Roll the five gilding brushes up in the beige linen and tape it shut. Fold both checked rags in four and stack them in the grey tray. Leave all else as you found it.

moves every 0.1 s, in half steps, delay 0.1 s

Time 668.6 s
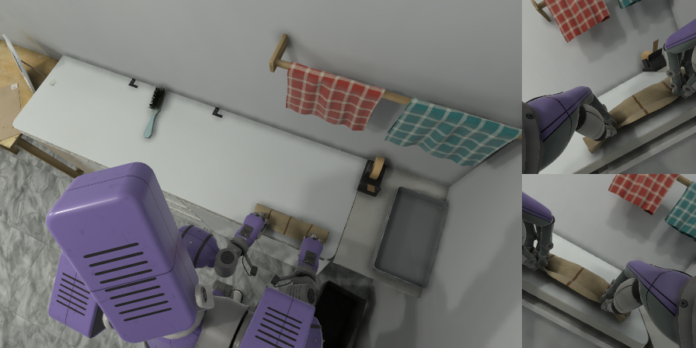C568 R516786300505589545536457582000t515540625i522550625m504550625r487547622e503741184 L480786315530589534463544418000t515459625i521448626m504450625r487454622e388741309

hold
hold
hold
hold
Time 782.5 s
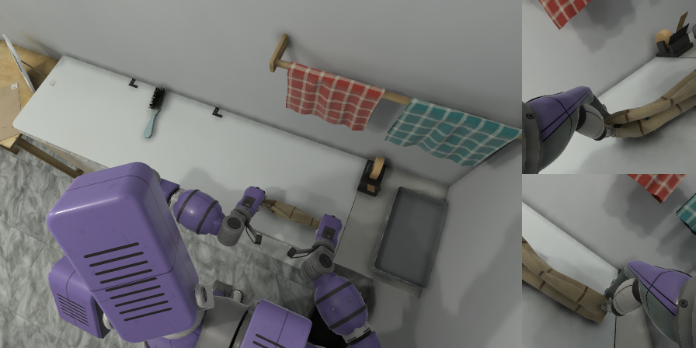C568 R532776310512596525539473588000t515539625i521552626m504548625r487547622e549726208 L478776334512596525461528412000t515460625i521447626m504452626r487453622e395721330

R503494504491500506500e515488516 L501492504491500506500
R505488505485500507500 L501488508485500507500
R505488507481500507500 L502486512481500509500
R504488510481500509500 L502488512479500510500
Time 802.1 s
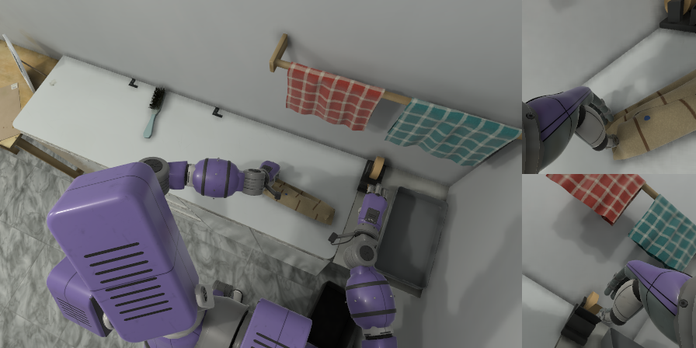C568 R565754328526577558531436571026t515526624i521567625m504567625r487568622e550725208 L487786353496599490460489409027t515474625i521433626m504432626r487432622e405715334

L500504498504500499500t500493500i500507500m500506500r500505500
L497504496504500499500t500493500i500507500r500505500
L497502494504500497500t500494500i500507500m500506500r500505500
L497502494504500497500t500494500i500507500m500506500r500505500
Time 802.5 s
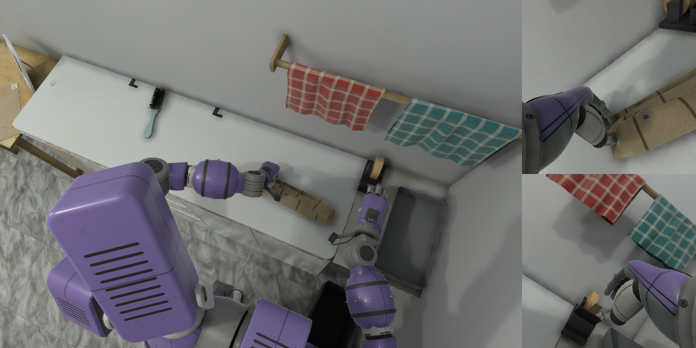C568 R565754328526577558531436571026t515526624i521567625m504567625r487568622e550725208 L487786353496600492460491409016t515468625i521439626m504437626r487436622e405716334

L497502492t500494499i500507499m500506499r500505500
L497502492504500499500t500494499i500508499m500506499r500505500
L497500494504500499500t500495500i500507499m500505500r500505500
L497500494504500499500m500504500r500505500
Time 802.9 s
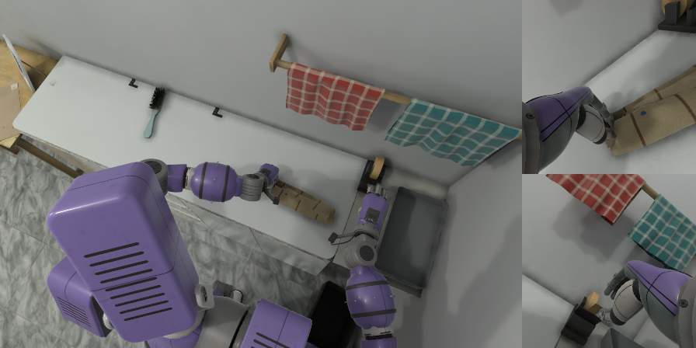C568 R565754328526577558531436571026t515526624i521567625m504567625r487568622e550725208 L486787351498600495460495409000t515461624i522448626m504445625r487443622e404717334

L497500494504500497500t500496500i499505498m500505500r500506500
Lt500494500i499504499m500505500r500506500
Lt501493499m500505500r500506500
Lt501495498i500502499m500501499
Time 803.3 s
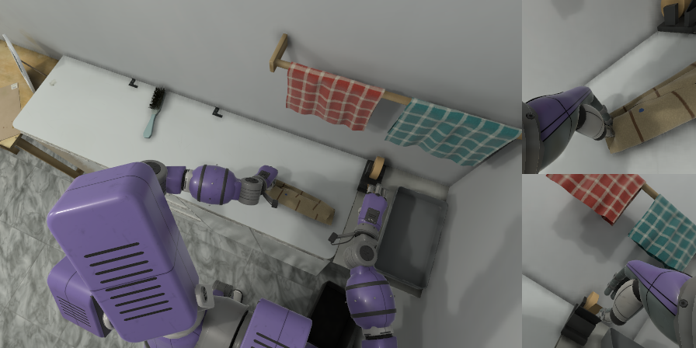C568 R565754328526577558531436571026t515526624i521567625m504567625r487568622e550725208 L486786350499600497460497409000t514460626i521450625m504450625r487449622e403717333

Lt502487496i499508497m500504498
Lt502482494i499512496m501505498
Lt502481494i498512495m501506498
hold
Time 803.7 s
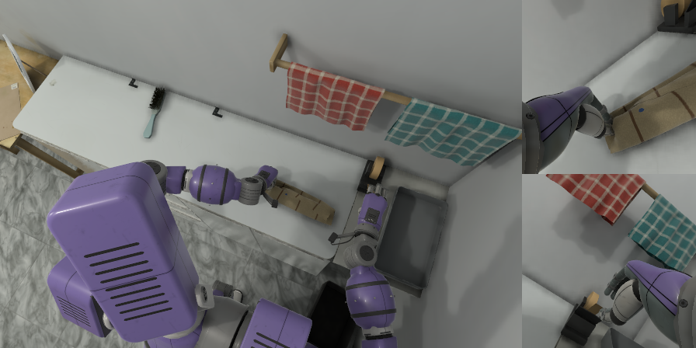C568 R565754328526577558531436571026t515526624i521567625m504567625r487568622e550725208 L486786350499600497460497409000t514457625i522450625m504451626r487453622e403717333

Lm500506497
Lt503481493
hold
hold
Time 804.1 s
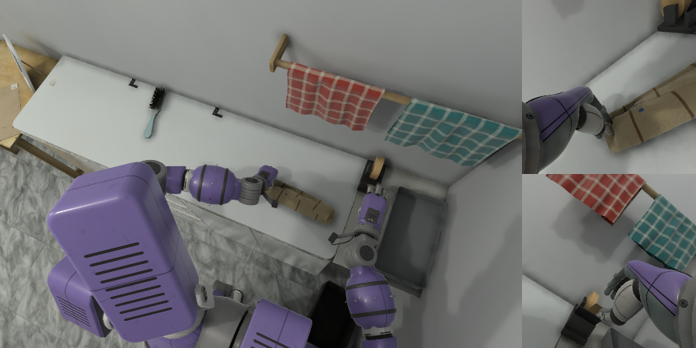C568 R565754328526577558531436571026t515526624i521567625m504567625r487568622e550725208 L486786350499600497460497409000t513456625i520450625m504451626r487453622e403717333

L500496500502500500500
L500492500504500499500e501492504
L500488500506500499500
L500484500506500497500
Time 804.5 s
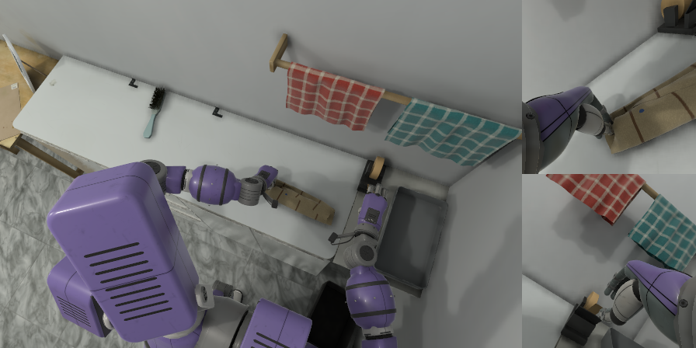C568 R565754328526577558531436570026t515526624i521567625m504567625r487568622e550725208 L486786350499600499459498409000t513456625i520450626m504451626r487453622e403716334

L498484498508500497500
L498482498511502494500
L495486495511500494500
L494488491511500496500
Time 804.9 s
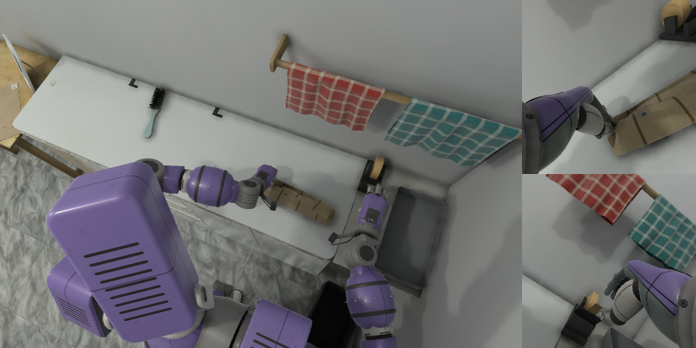C568 R565754328526577558531436571026t515526624i521567625m504567625r487568622e550725208 L486781350503600506459507409000t513456625i520450626m504451626r487453622e400716334

L496490490510500496500
L497494492508500497500
L497498496
hold
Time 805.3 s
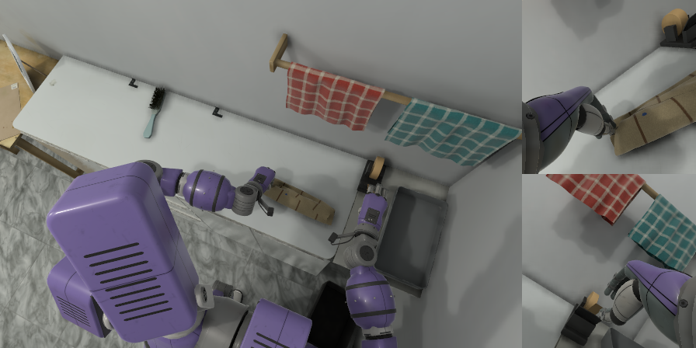C568 R565754328526577558531436571026t515526624i521567625m504567625r487568622e550725208 L485780349505599512459513410000t513456625i520450626m504451626r487453622e399717333

Lt502499500i501501500m500499500r500496500
Lt502501499i501499500m500498499
Lt501501499
Lm500499500
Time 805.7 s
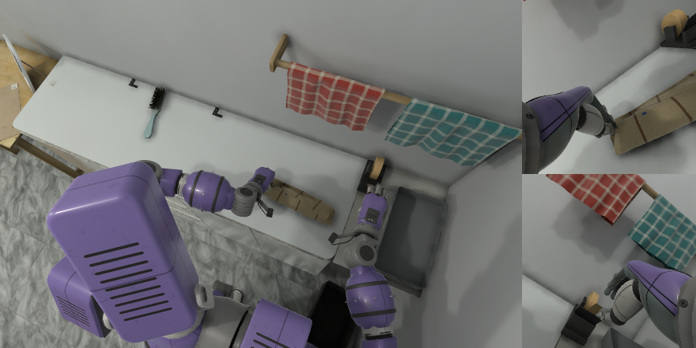C568 R565754328526577558531436571026t515526624i521567625m504567625r487568622e550725208 L485780349505599513459514410000t514458625i521449626m504450625r487450622e399717333

Lt501497498i501500500m500501500
Lt502492498i500503499m500505500r500504500
Lt503485496i499507497m501507498
Lt503480494i499510496m501507497
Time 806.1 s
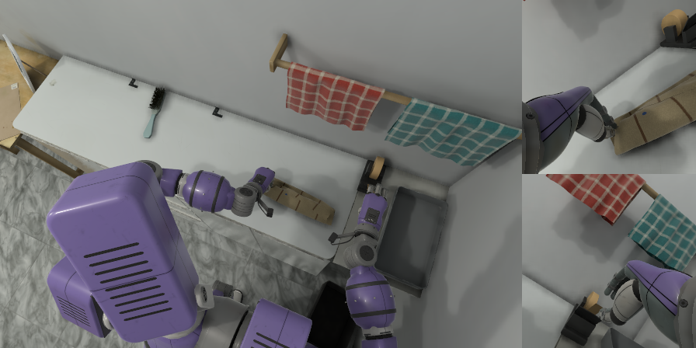C568 R565754328526577558531436571026t515526624i521567625m504567625r487568622e550725208 L485780349505599513459514410000t513459624i522451625m503450626r487450622e399717333

Lt504480494i499509496m501506497
hold
hold
hold
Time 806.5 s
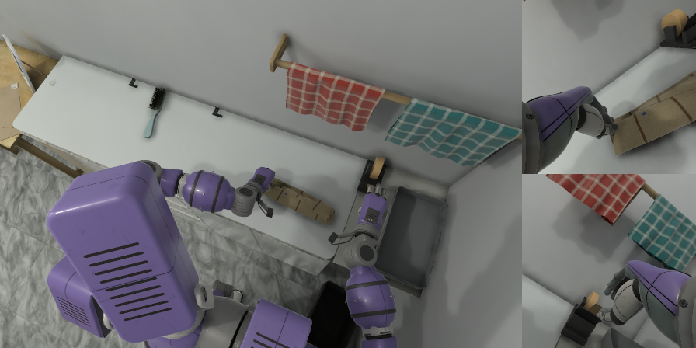C568 R565754328526577558531436571026t515526624i521567625m504567625r487568622e550725208 L485780349505599513459514410000t513457625i522453624m504451626r487453622e399717333

hold
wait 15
L498498502496500501500
L497498507492500503500t503487496i499503499m500502498r500496500
L496496511487500506500t503502499i499493501m500491501r500489500
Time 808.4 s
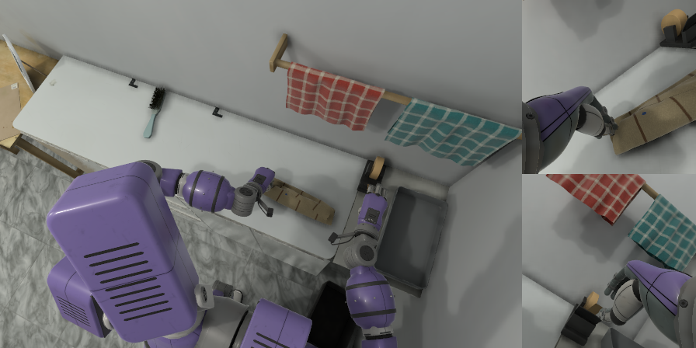C568 R565754328526577558531436571026t515526624i521567625m504567625r487568622e550725208 L484779349505599511459512410000t513457625i522453624m504451626r487453622e399717333

L496496515483500507500t502513499i499483501m500487500r500485500
L495496517481500507500t502517499i500483500m500485499r500483501
L495496515481500509500t501514500i500486499m501489499r500489500e506478511
L495494515483498509500e508476513
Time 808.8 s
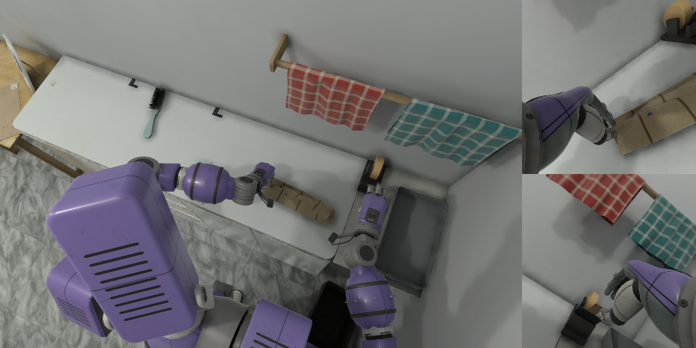C568 R565754328526577558531436571026t515526624i521567625m504567625r487568622e550725208 L483779351500600500459500409012t515466624i521441626m503439626r487438622e399714335

L494496513483500507500i499497500
L495496515481500507500m500499500
L495496515481500509500
L496498511487500506500
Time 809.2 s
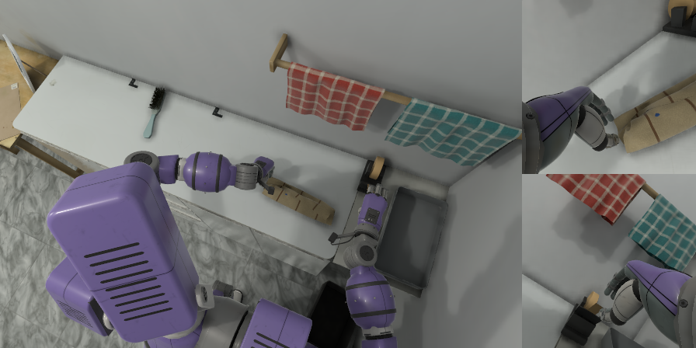C568 R565754328526577558531436571026t515526624i521567625m504567625r487568622e550725208 L482778354493598484460483410026t515474625i521433625m504433625r487433622e401709337

L497498509490500504500
L499498504494500503500
hold
hold
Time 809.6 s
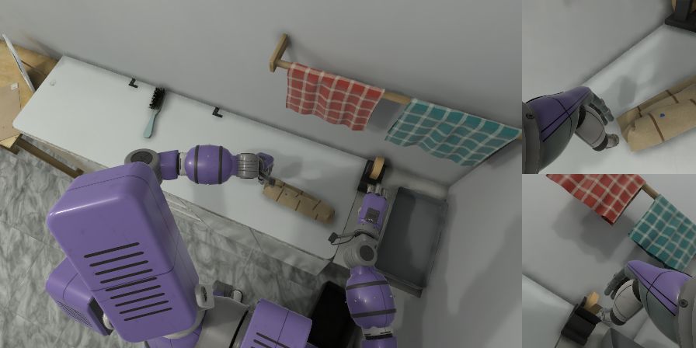C568 R565754328526577558531436571026t515526624i521567625m504567625r487568622e550725208 L481777356490597478460476411026t515474625i521433625m504433625r487433622e402708338

L502504500504500497500t500496500i500503500m500503500r500503500
L506508499508500497500t500496499i500502499m500501499
L508514499511500496500t501491498i500504499m500503499
L512516498517500493500t500499500i500501500m500501500
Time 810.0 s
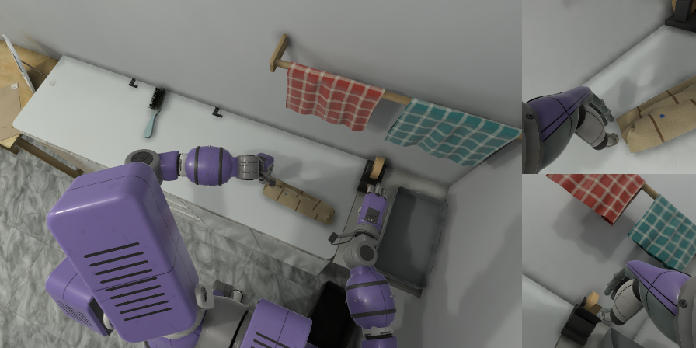C568 R565754328526577558531436571026t515526624i521567625m504567625r487568622e550725208 L482778356491598481460479411022t515471624i521435625m504434625r487435622e402709337

L511518496519500491500t500496499i500502500m500502500
L510520496519500491500t500492498i500504499m500502499
L505522495517500493500t500501500i500499500m499500500
L503520495515500493500t500505502i500498501m500500501
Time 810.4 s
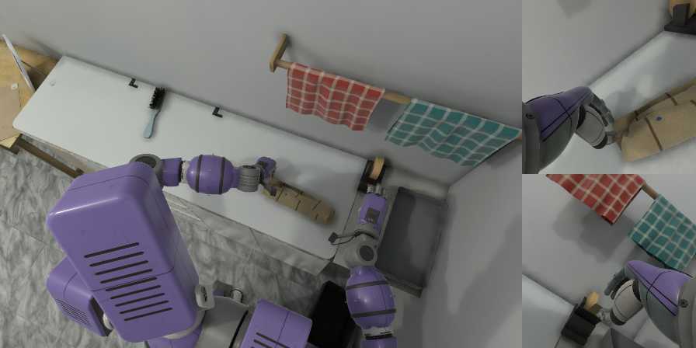C568 R565754328526577558531436571026t515526624i521567625m504567625r487568622e550725208 L484782356497600494460493409013t515465623i521438624m504436625r487435622e402713335

L502518498511500494500
L502512498510500496500
Lt500501500
L500502500
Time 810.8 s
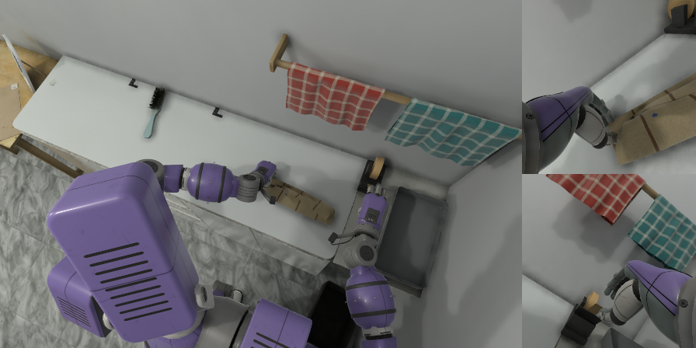C568 R565754328526577558531436571026t515526624i521567625m504567625r487568622e550725208 L485786355501600503459504409019t515470625i521436625m504436626r487435622e401717333

hold
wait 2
L500502500
L500504500
L500504500
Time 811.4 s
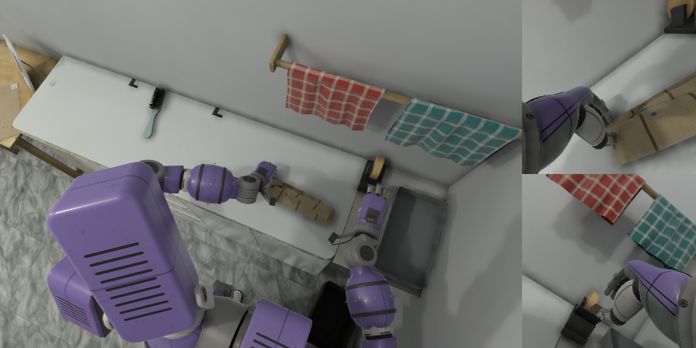C568 R565754328526577558531436571026t515526624i521567625m504567625r487568622e550725208 L485786355501600504459504409019t515470625i521436625m504436626r487435622e401717333

L500504500
L500504500
L500504500
hold
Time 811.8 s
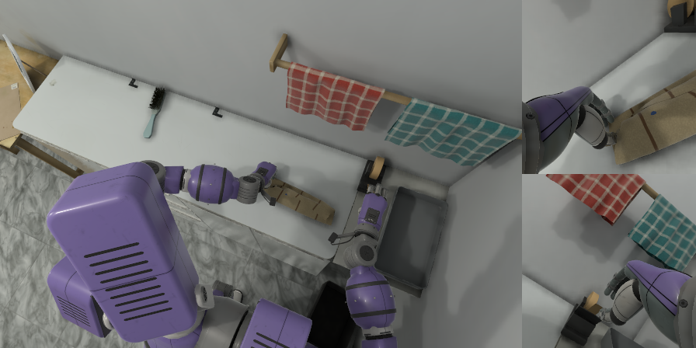C568 R565754328526577558531436571026t515526624i521567625m504567625r487568622e550725208 L485787355501600504459504409019t515470624i521436625m504436626r487435622e402717333

hold
R500500500 L500502500t500495500i500505500m500505500r500505500
L500502502502500498500
L502504502t500495500i500506500m500506500r500506500
L501504504502500500500t500495500i500506500m500506500r500506500
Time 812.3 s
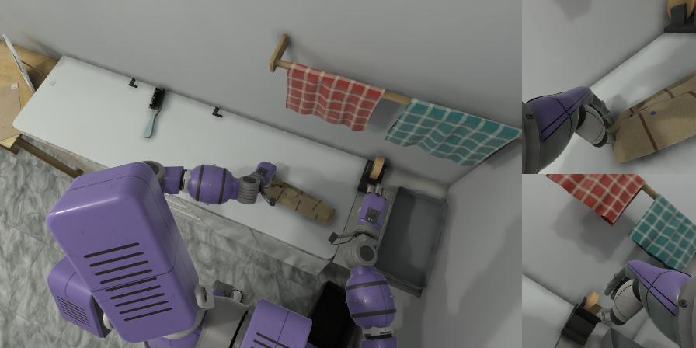C568 R565754328526577558531436570026t515526624i521567625m504567625r487568622e550725208 L485787356502600504459505409011t515466624i521440626m504440626r487440622e401718333

L501504504502500500500t500495500i500506500m500506500r500506500
L501502504t500495500i500506500m500506500r500506500
L500502502502500500500t500495500i500506500m500506500r500506500
L500504502504500499500t500495500i500507499m500506500r500506500
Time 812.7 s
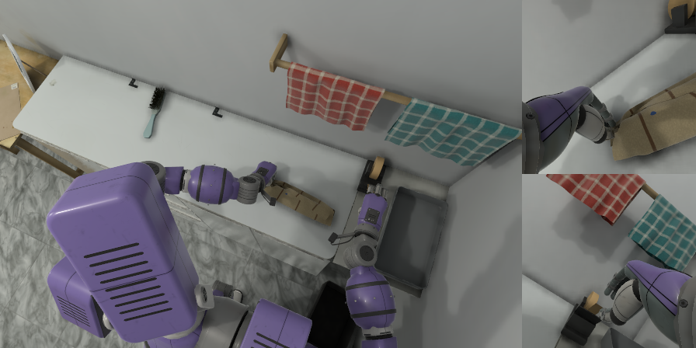C568 R565754328526577558531436571026t515526624i521567625m504567625r487568622e550725208 L485787356502600505459506409000t515462625i521447626m504448626r487448622e401718333

Lt500493499i500507498m500505499r500505499
Lt501492498i500505498m500503498
Lt501486495i499508497m500504497
L498504500t502480493i498510496m500505497
